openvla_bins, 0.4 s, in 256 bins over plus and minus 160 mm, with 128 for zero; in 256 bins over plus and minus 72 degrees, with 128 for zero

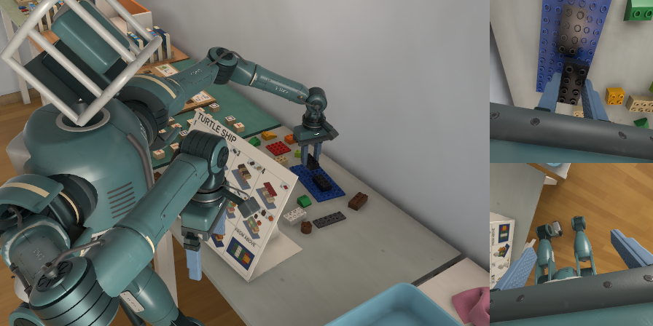R -66 154 978, -1 82 57, -30 54 -79, 110. L 204 -11 1716, -1 83 56, -92 21 -32, 31. Base. Camera 1795, 1 -82 -57

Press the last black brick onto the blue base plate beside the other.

128 128 128 128 128 128 255 134 133 139 128 127 128 41 128 128 128
